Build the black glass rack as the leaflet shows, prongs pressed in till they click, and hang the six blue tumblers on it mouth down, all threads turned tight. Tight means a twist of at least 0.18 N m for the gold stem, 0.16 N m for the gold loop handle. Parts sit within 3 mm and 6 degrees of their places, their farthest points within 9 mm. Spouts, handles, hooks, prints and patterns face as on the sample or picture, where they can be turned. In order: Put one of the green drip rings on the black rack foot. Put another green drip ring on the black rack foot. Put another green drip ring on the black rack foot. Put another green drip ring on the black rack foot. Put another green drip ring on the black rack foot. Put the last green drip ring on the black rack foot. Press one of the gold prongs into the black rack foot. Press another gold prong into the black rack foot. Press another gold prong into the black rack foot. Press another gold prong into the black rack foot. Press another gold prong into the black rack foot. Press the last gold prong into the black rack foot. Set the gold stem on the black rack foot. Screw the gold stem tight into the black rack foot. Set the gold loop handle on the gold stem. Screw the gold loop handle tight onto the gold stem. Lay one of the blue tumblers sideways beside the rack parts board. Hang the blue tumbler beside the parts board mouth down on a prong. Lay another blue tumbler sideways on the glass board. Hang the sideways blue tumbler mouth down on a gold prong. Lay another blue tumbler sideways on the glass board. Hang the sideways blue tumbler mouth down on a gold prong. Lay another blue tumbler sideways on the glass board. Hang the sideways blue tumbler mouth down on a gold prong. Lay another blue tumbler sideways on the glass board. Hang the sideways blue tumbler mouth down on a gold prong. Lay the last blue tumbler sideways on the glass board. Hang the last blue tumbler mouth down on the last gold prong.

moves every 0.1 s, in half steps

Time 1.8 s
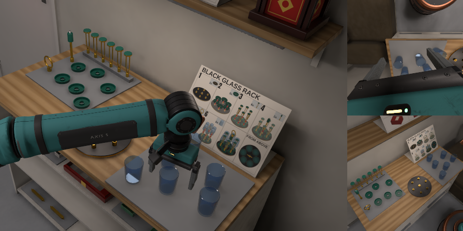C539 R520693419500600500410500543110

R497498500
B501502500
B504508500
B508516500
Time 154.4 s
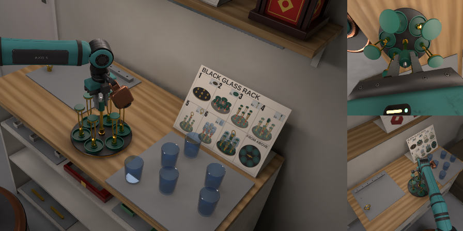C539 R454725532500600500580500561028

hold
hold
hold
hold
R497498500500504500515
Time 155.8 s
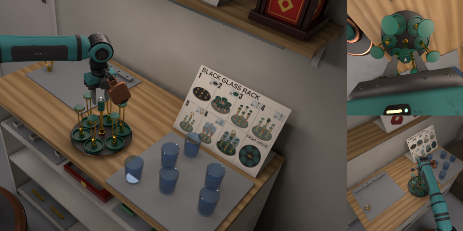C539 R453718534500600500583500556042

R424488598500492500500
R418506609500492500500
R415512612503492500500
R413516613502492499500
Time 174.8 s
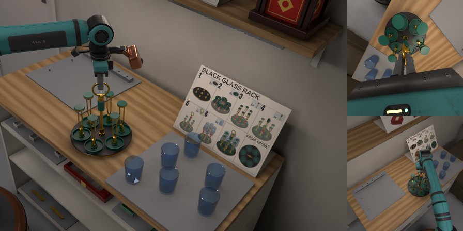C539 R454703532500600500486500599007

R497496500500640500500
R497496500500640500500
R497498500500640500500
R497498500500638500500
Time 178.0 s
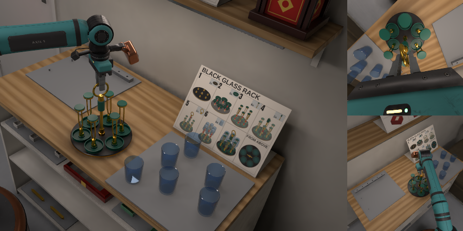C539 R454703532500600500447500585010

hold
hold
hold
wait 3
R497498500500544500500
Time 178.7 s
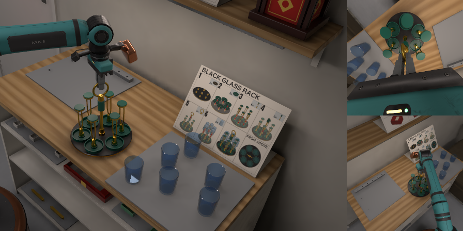C539 R454703532500600500444500583007

R497498500500588500500
R497498500500624500500
R497498500500636500500
R497498500500638500500
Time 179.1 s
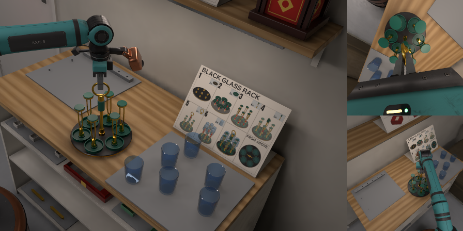C539 R454703532500600500496500600007

R497498500500640500500
R497498500500640500500
R497498500500640500500
R497498500500638500500
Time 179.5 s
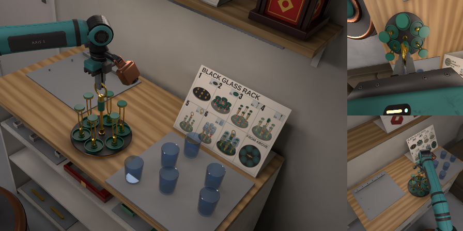C539 R454703532500600500568500573007

R496498498500638500500
R496498498500638500500
R496498498500640500500
R496498498501640502500
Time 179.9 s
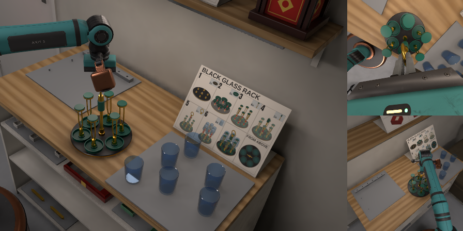C539 R455703532501600500600499504007

R496498498501640502500
R496498498501638502500
R496498498501632502500
R494498499501596502500
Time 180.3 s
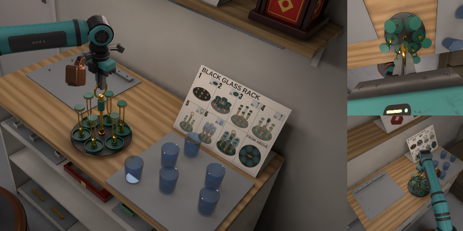C539 R455703532501600500574500433007

R494498499501546502540
R494498499500476500540
R494498499500418500540
R497498500500380500540
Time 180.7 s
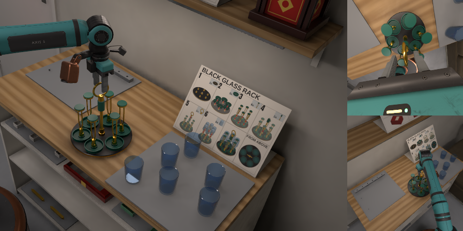C539 R454703532500600500570500429053

R499498498500366500529
R499498498500362500500
R496496498500360500500
R496496498500360500500
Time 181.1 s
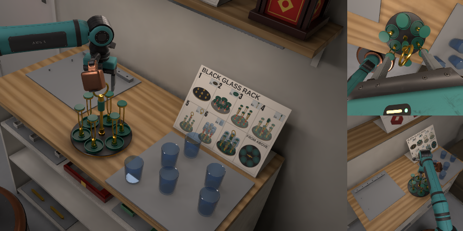C539 R454703532500600500600500497082

R496496498500360500500
R497498500499362498500
R497498500500362497500
R497498500502362499500
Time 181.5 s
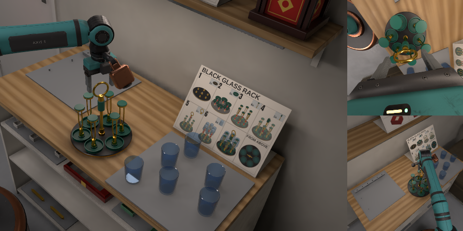C539 R454703532500600500572501569082

R496496498502360499500
R497496500500360500500
R497496500500360500460
R497498500500362500460
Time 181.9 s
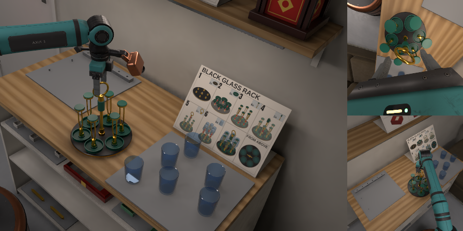C539 R454703532500600500502500600067

R497498500502368499460
R496498498502404499460
R496496498502454499473
R497496500500524500500
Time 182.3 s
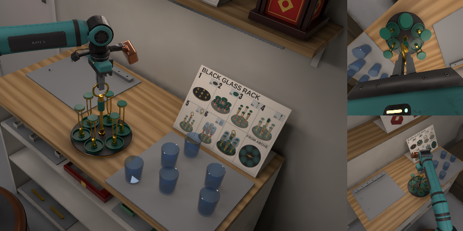C539 R454703532500600500446500584007

R497496500500582500500
R497496500500620500500
R497496500500636500500
R497496500500638500500
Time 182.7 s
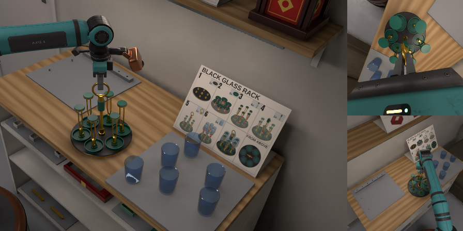C539 R454703532500600500496500600007

R497498500500638500500
R497498500500640500500
R497498500500640500500
R497498500500640500500
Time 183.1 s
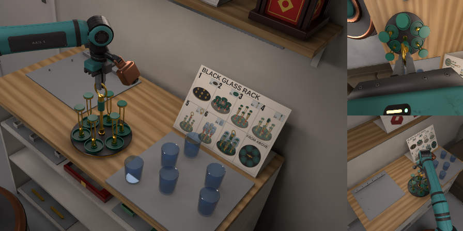C539 R454703532500600500568500573007

R496498498500638500500
R496498498500638500500
R496498498500640500500
R496498498500640500500
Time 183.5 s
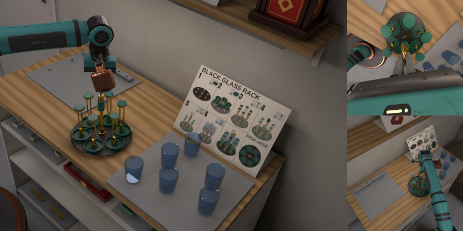C539 R455703532500600500600500504007

R496498498500640500500
R496498498500638500500
R494498499501632502500
R494498499501596502500
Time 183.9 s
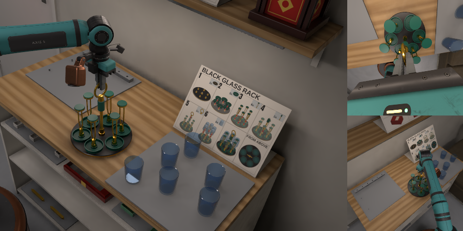C539 R455703532501600500574500433007

hold
hold
R494498499500504500500
hold
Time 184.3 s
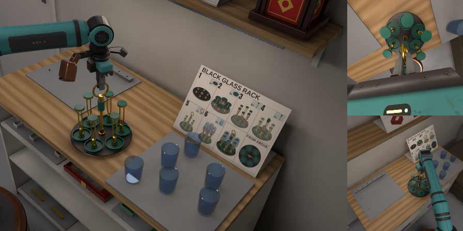C539 R455703532500600500556500417007

hold
R494498499500456500540
R494498499500412500540
R494498499500376500540
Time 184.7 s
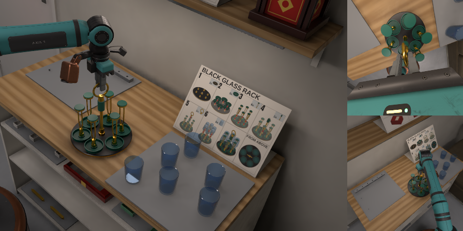C539 R454703532500600500570500428028

R497496500500364500540
R499496498500360500535
R499496498500360500500
R496498498499360498500
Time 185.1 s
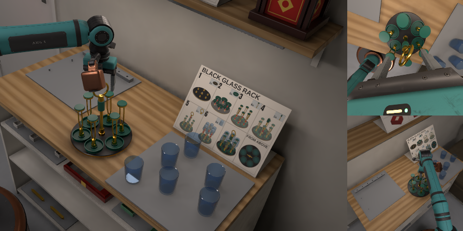C539 R454703532499600500600501498082

R496498498499362498500
R497498500502362499500
R497496500502362499500
R497496500502360499500
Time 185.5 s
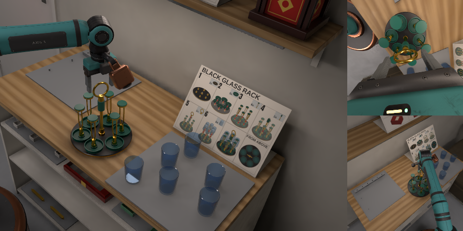C539 R454703532499600500573500569082

R496496498500360500500
R496496498500360500500
R499498498500362500460
R497498500502362499460
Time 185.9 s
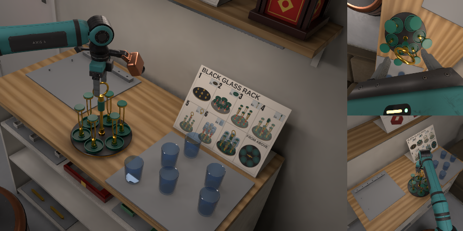C539 R454703532499600500502501600076

R497498500502368499460
R497498500502404499460
R497498500500454500472
R497498500500520500500
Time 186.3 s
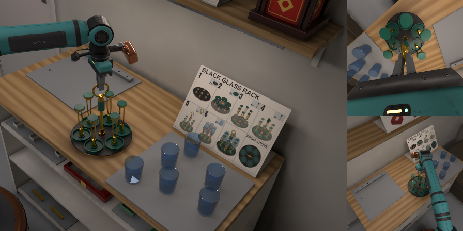C539 R454703532500600500446500584008

R497498500500574500500
R497498500500608500500
R497498500500624500500
R497498500500628500500
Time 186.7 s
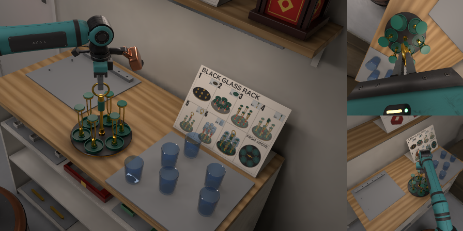C539 R454703532500600500491500600008

R497498500500628500500
R497498500500626500500
R497498500499622498500
R497498500499598498500
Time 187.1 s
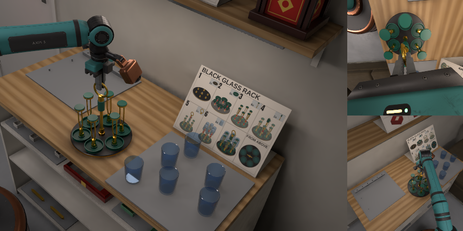C539 R454703532500600500558500582008

R497498500500570500497
R496498498500540500506
hold
hold
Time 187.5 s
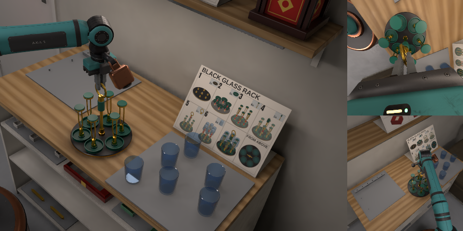C539 R454703532500600500579500561010

hold
hold
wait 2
R499498498500502500524
hold
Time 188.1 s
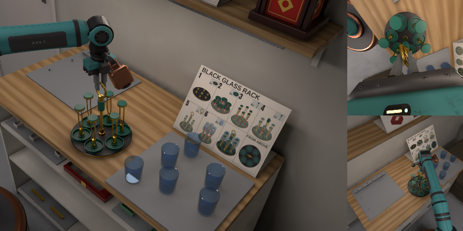C539 R454703532500600500580500560027

hold
R497496500
hold
hold
R496466498
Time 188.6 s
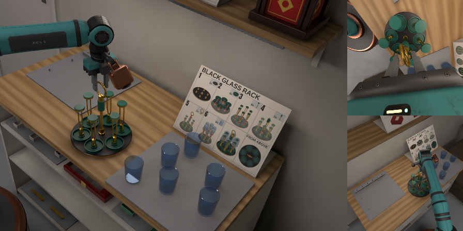C539 R454703532500600500580500560034

R498434497498496497500
R501402492491484491500
R506398481484468484500
R516430457477454477500
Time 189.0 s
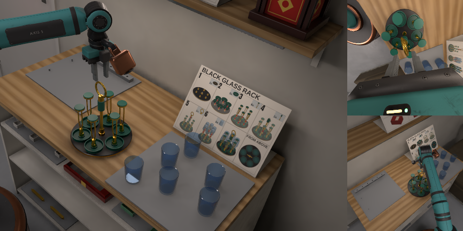C539 R455690531505600495574500567034

R528472432473446472500
R539516409474444470500
R545542397477442467500
R547558393479442463500
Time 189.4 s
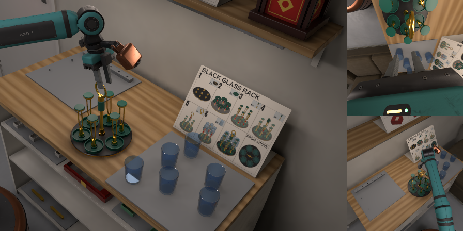C539 R462691517525596486549500587034

R547566393482442461540
R547572396486442459540
R546578399489444461540
R544584403492446461526
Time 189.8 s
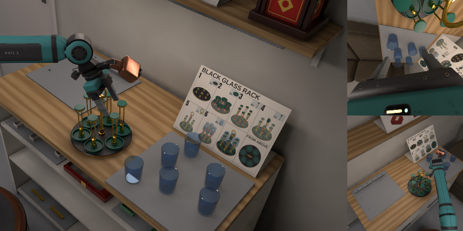C539 R470703501548587491518500598092

R542588407495448462500
R539592413498450462500
R537592417502452464500
R532588424504456468500
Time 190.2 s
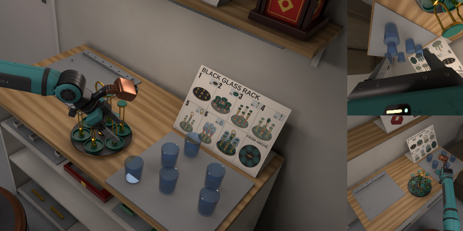C539 R477718487565576507489500599092

R529582430505462469500
R525574435505466472500
R523572439504466475500
R522570441505466477500
